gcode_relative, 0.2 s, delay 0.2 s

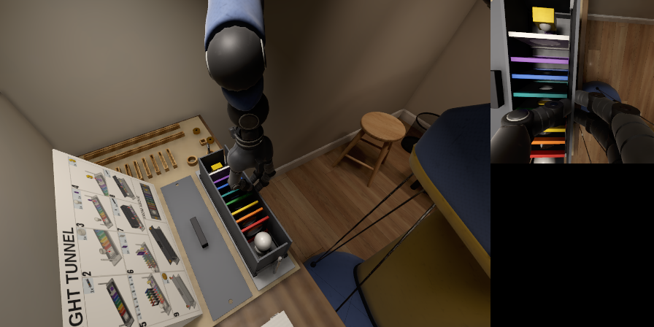R 482 -249 136, -6 -2 -100, -93 -36 6, 0, tips 0 -10 175, 15 10 178, -15 10 177. Base. Camera 549 94 663, -9 -62 -78, -99 13 1

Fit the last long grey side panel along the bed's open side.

G91 G1 X-0.9 Y0.0 Z-4.2
